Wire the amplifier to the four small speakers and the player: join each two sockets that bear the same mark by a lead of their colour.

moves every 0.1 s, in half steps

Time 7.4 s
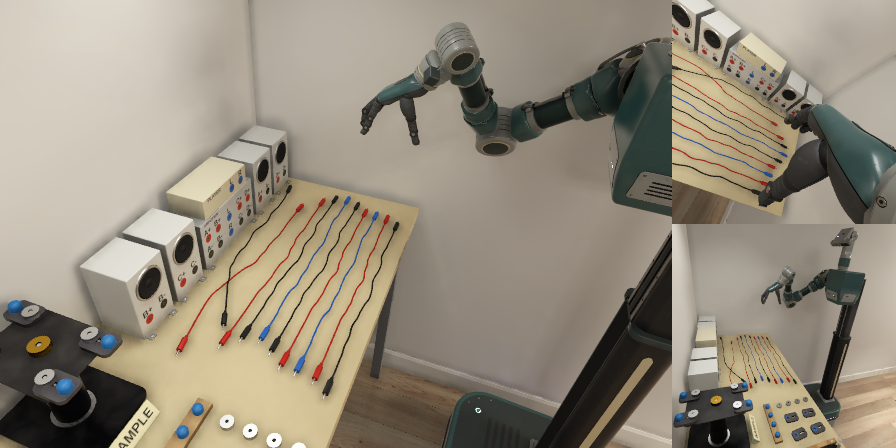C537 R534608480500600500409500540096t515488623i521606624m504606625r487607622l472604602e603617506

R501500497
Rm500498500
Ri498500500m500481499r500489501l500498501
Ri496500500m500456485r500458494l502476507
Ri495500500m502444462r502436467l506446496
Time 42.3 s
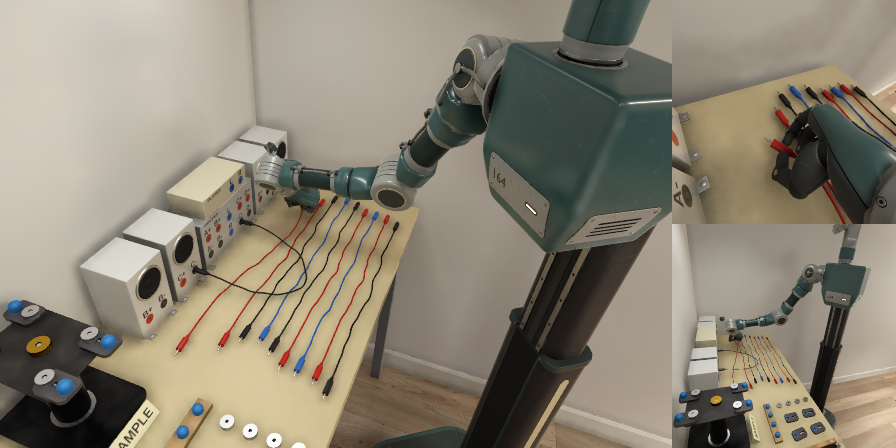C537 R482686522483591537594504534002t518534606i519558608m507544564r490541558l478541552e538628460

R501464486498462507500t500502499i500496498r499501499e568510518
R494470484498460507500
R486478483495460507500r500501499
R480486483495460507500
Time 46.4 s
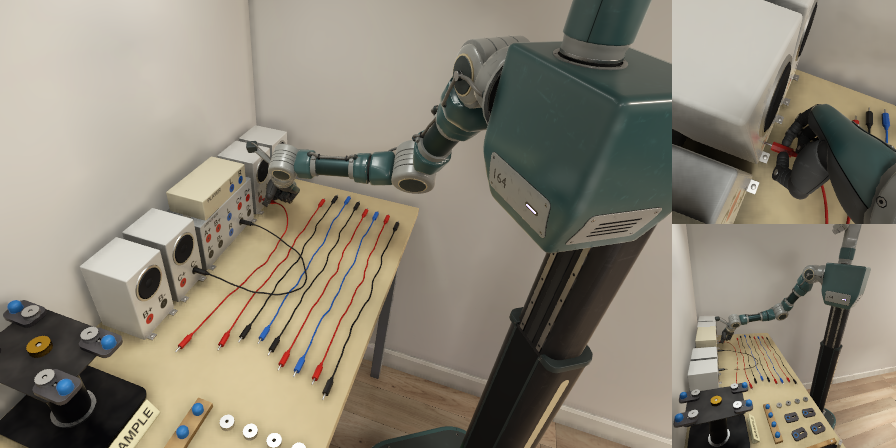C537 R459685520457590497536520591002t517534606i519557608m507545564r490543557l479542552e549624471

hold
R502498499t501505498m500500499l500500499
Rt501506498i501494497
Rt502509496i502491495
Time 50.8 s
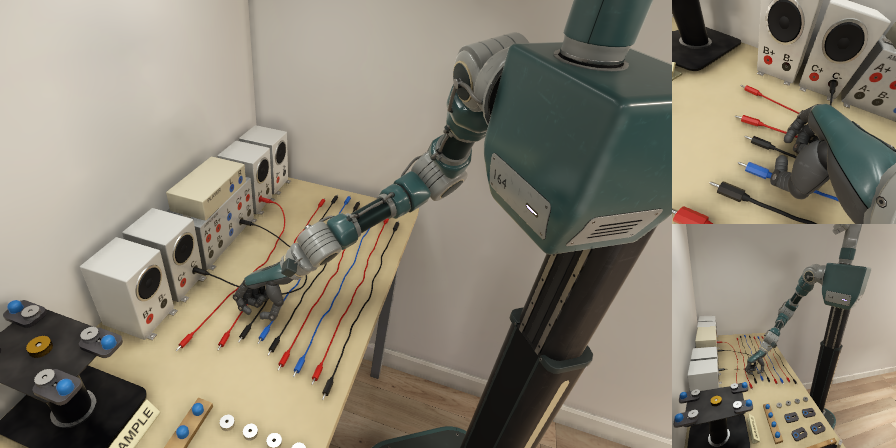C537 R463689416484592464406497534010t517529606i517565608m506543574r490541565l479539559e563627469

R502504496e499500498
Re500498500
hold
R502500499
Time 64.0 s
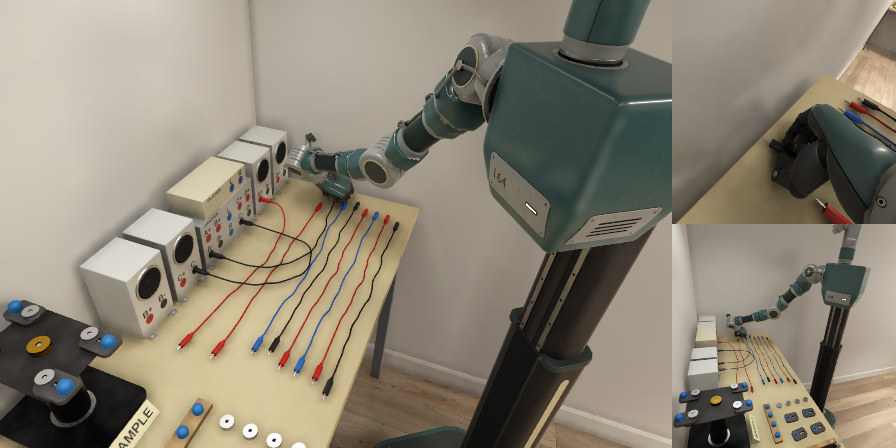C537 R509694546502592540600500495003t518533606i518558607m506543574r490541565l479539559e534620469

R498460494501488504500t501505498i501496498m500500497r500500497l501501497
R492452488500478506500t500503499i500497499m500500497r500500497
R486450481500470506500i500497500m500500497l500500498
R478458474500466506500t501504499i501496499m500500497r499500497l500500498
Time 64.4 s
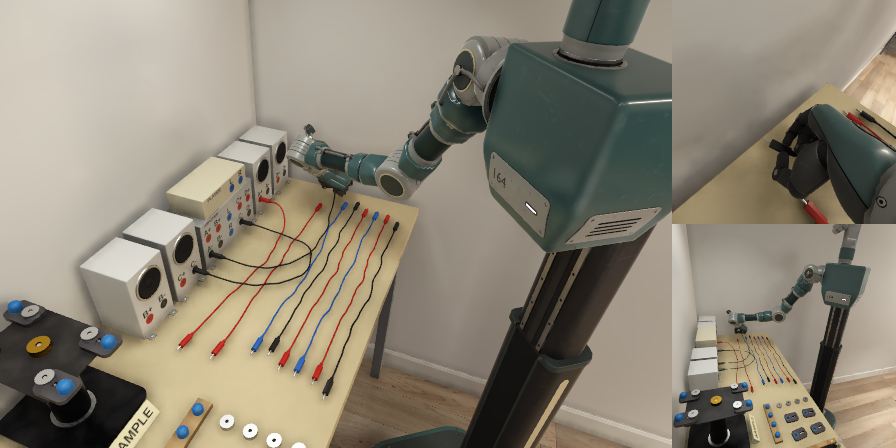C537 R506685544493591540600503509002t517534606i518558607m506544569r491541562l479540556e544626466

R472468471499462508500t501505498i501495498m500500497l500500498
R471478470498462510500t501504499m500500497r500500497l500501498e545514490
R470486468497462508500t500503499i500497498m500500497r500501497l500501498
R470490468497462508500m500500497l500501498
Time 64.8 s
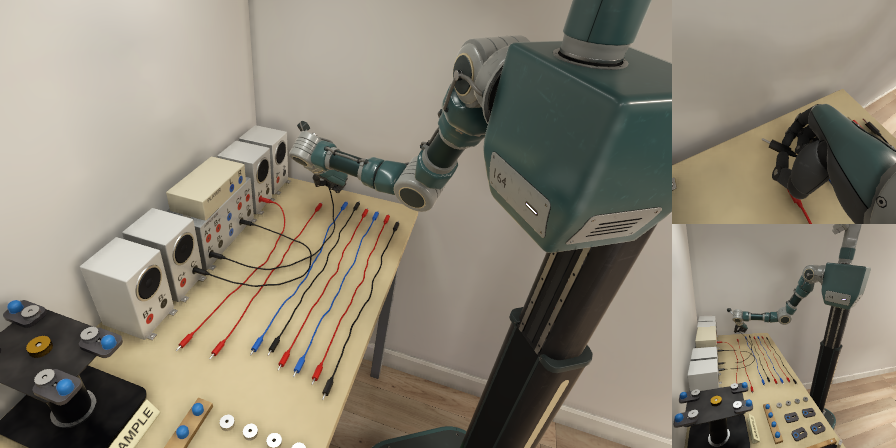C537 R499680538478591535593509535002t518534606i518558608m507544566r490541559l478541553e553630462

R469494471497462508500m500501498l500501498
R469498471497462508500r500501499
R469500474495462507500
R468500475495462507500
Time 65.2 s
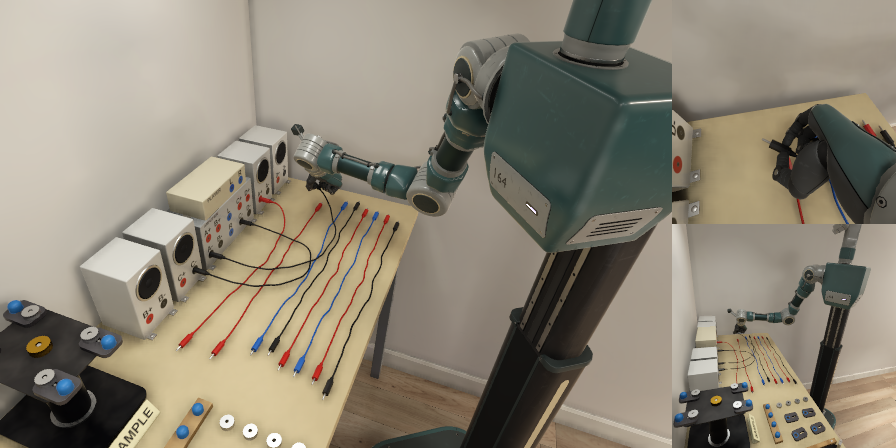C537 R492679532465591525580514558002t517534606i518558607m506545564r490542557l478542552e560631460

R466502479495462507500t501504498i501496498
R463504482494462505500e513494515
R458506486494462505500e506490522
R455506491494464505500e498488523
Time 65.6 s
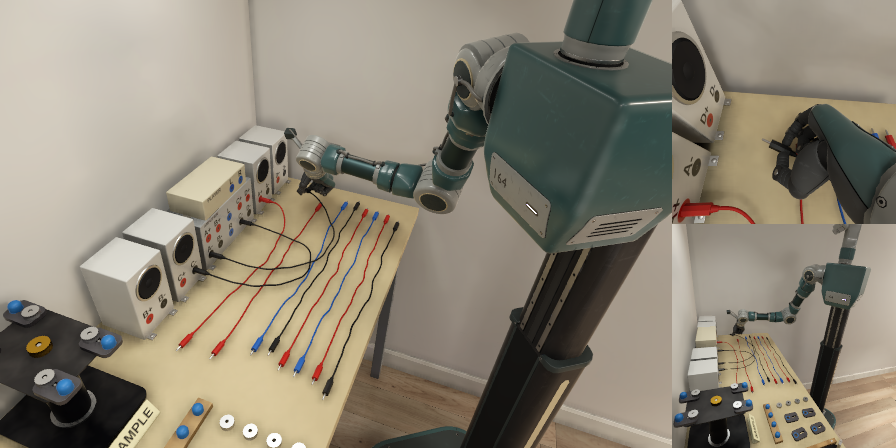C537 R484680528457590511561520577002t517534606i519558608m506545564r490542557l478542552e563630463

R451510495494464505500e490486525
R449512499493464504500t501505498i500495498r500501499
R449512505493468504500t501506498i501494498
R451512508494474502500t501507497i501493497m500500499
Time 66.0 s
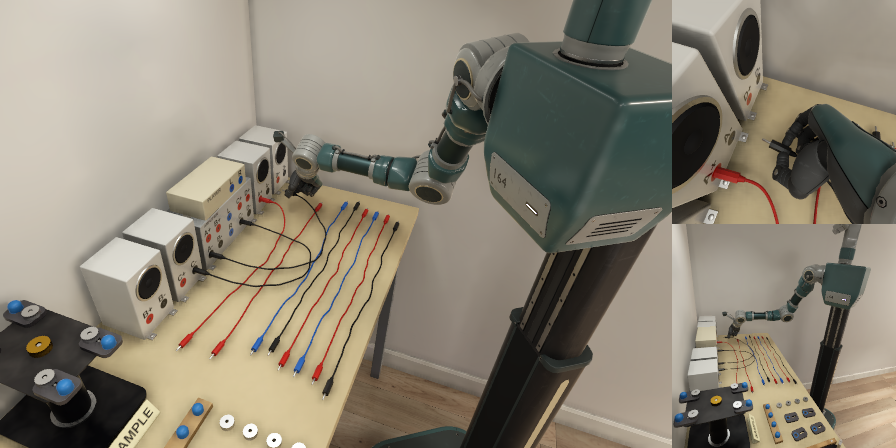C537 R473683528454589495540525588002t517534606i518557608m506545564r490543556l478542551e559628467

R461510507497486503500t501508496i501492496
R476508505t502509496
R489502502t501508496l500500499
Rt501504498i501495498m500501500
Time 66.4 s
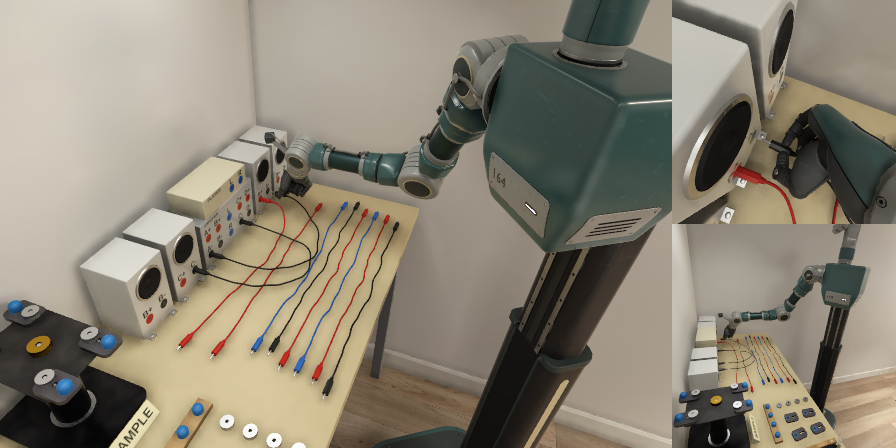C537 R467685529454588491534527590001t518535606i518557608m507545563r490543556l478542551e554626469

Ri501496498
Rt501503499l501500500
Rm500500501
R496502501500498500500
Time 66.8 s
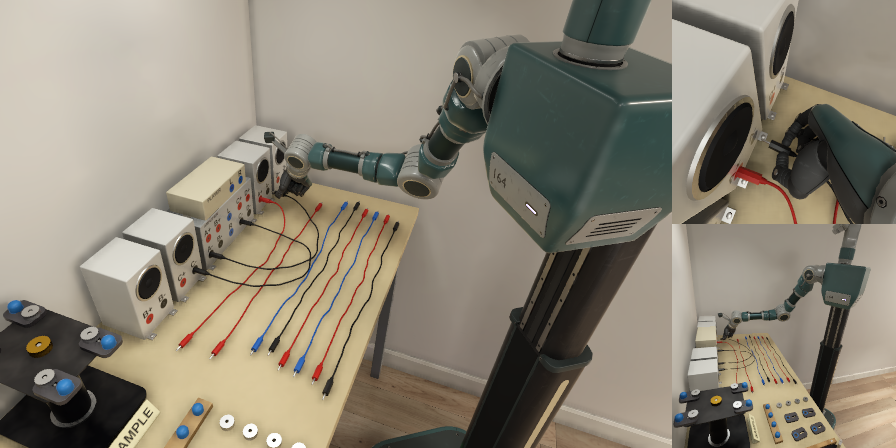C537 R467685529454588491534527590002t518534606i519557608m506545563r490543556l478542551e554626469

R491502502501496502500
R488500505
R491500502
R493498501
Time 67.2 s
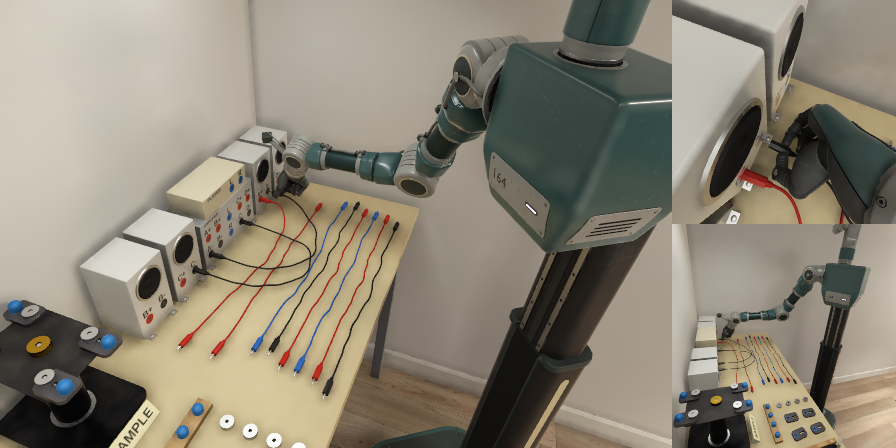C537 R464685530454588491532526591002t518534606i519557608m506545564r490543556l479542551e552625470

R494498500
hold
hold
hold
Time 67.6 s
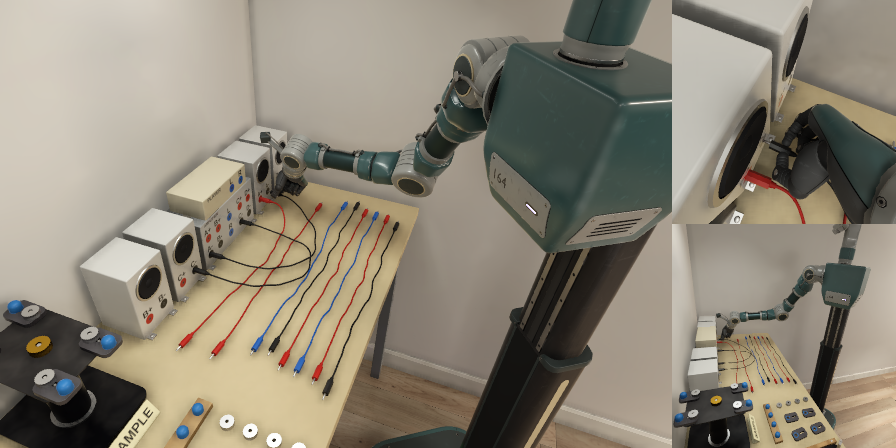C537 R463685530454588491532526591002t518534606i519557608m506545564r490543556l479542551e551625470

R496498501499504498500t501508496i501493496m500499501r499500501l500499502
R490498504499508498500t502513493i502489493
R487496503t503516491i503486491l500500501
R484496503502504499500t504518490i504484489m500500499r500500499l500501499
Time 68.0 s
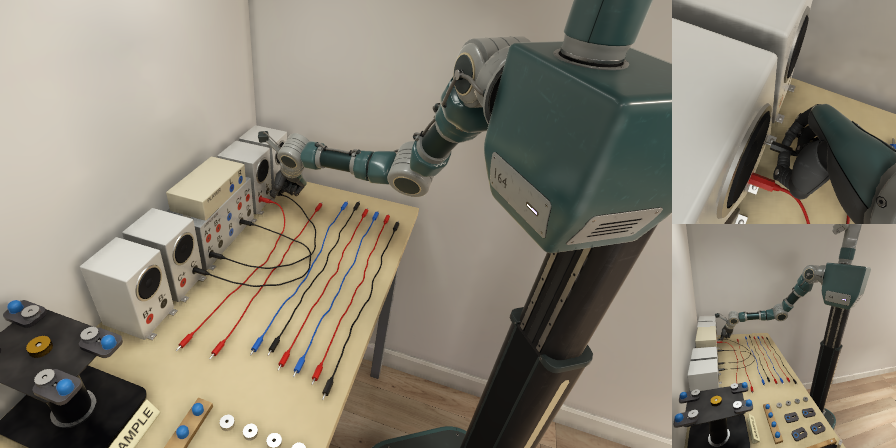C537 R462685531454588492536527590000t517535605i519557607m507544564r490543557l478541552e548625470

R481496503t504520488i504481487
R481494503t505523486i505479485
R479492503t506525484i506477483m500501499
R476492505t507527481i506475480
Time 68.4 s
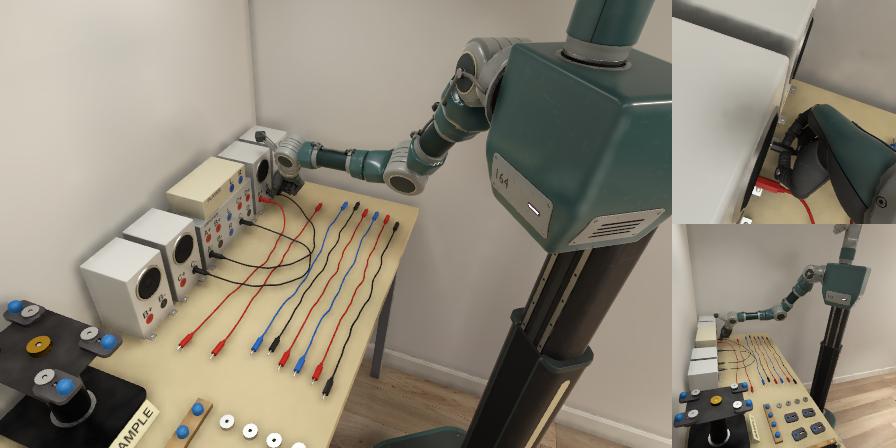C537 R461686531455589493537526589000t515536605i519557607m507545563r490543556l478542551e545624470

hold
R481494503t507526481
hold
hold
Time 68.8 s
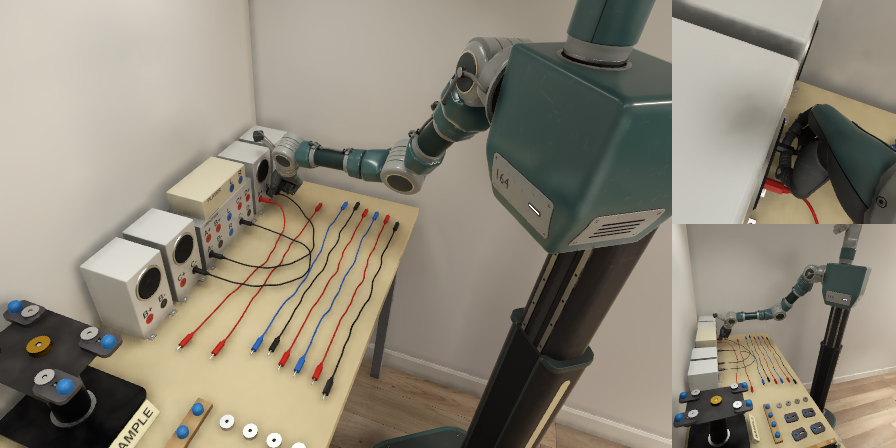C537 R460685532455589493537526589000t515537605i518557607m507545563r490543556l478542551e544624470

R496496501t503514492i503485491
R506498500t500499500i500499500
R507500499i500501500
R506498498t500499500i500502500
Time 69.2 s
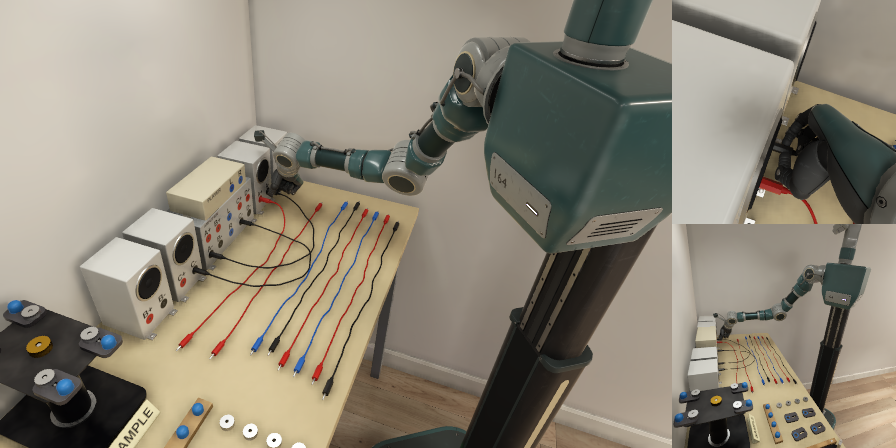C537 R460685532454589493536526589002t515535605i518558608m507545563r490543556l478542551e545624470

R509492498t500498500i500502500
R516484497t500497501i500502500
R537478491500506500500t501493501i499506499m500499504r500499502l501498502
R559478486502514499500t502495501i499505500m500498507r500498506l500499503
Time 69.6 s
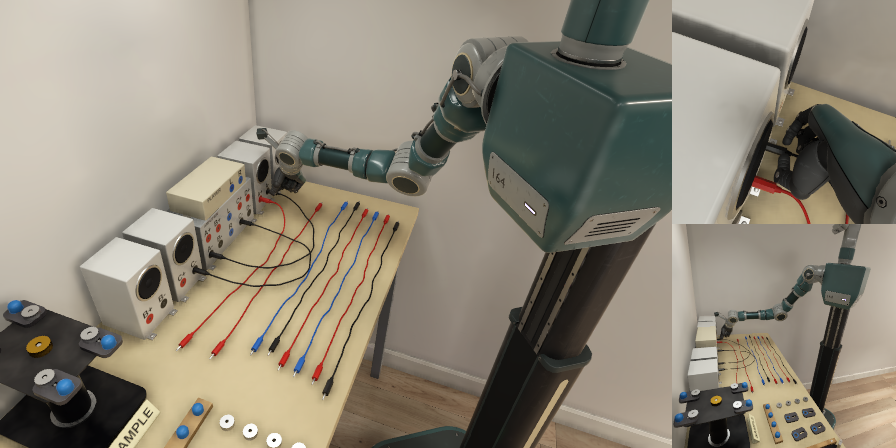C537 R463683531454589494538526589007t515532606i518562608m507545563r490543557l478541551e549625470

R579480482506530498500t502497500m500498507r500499505l501498506e557518483
R588480482509542495500m500499507r500499503l500500504
R589486484510550494500t501500500r500500502l500500502
R583490489512552492500m500501503r500500502l500500502
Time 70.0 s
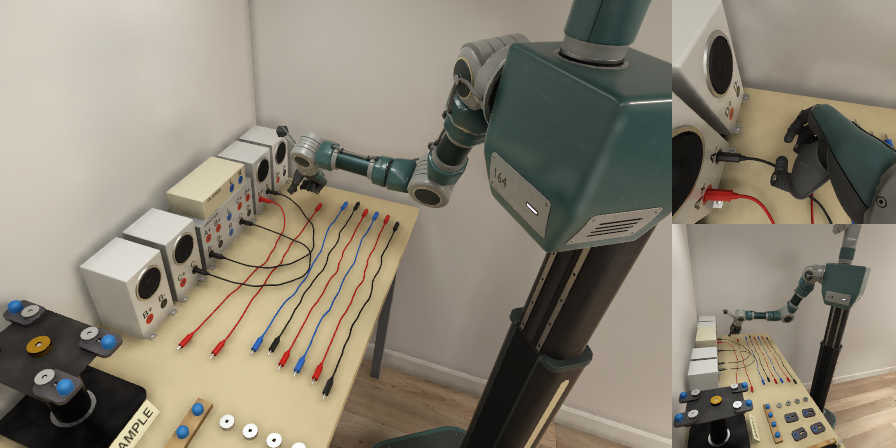C537 R481679529457590510560520577011t517529606i517565608m507543572r490541562l478540556e560629464

R578496496511554491500m500501502r500500502
R576500503509554489500r500500502
R576508508508554488500r500500502l501500501e488506489
R576512511508554488500r500500502e483502496
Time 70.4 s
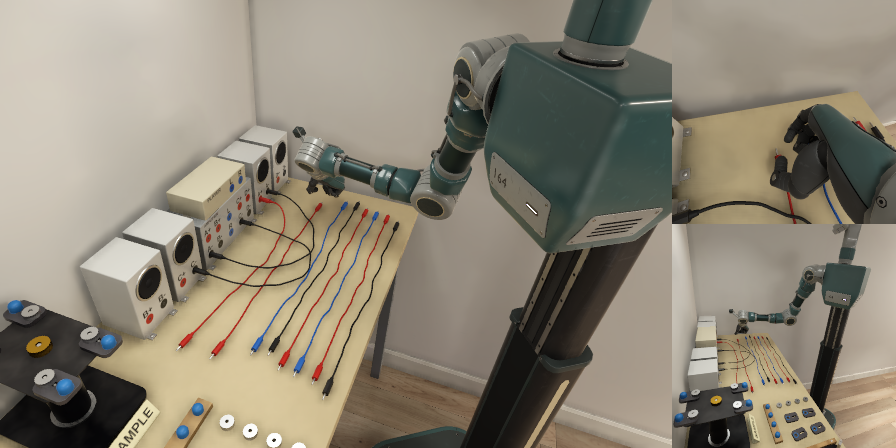C537 R497679530471591530586511550011t517529607i517565608m507544574r490541564l478540558e561632459

R577516513505554488500l500500501e482500497
R581522511504552489500r500499501l500499501
R581528511504544489500
R575530507502536490500
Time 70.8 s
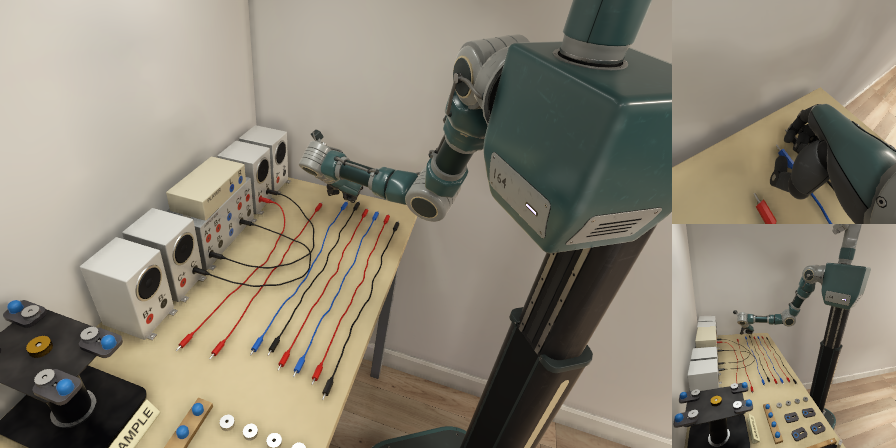C537 R514684533491591540599503517011t517529607i517565608m507544574r490540566l478539559e559633458

R556526504500520494500
R537518500500508497500
R520508499
hold
